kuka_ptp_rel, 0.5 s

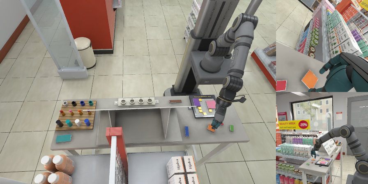R joints 3 20 -17 99 -2 25 13, 548 -158 904, -1 0 -100, 88 -47 -1, 24, tips 13 13 104, 13 64 105, 5 36 62. Torso joints 456. Base. Camera 879 -552 1631, -59 2 -81, 3 100 1

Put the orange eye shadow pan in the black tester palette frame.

PTP_REL {A1 -0.48, A2 1.72, A3 -0.43, A4 -0.99, A5 -0.34, A6 -0.37, A7 1.24}
GRIP(29.4)
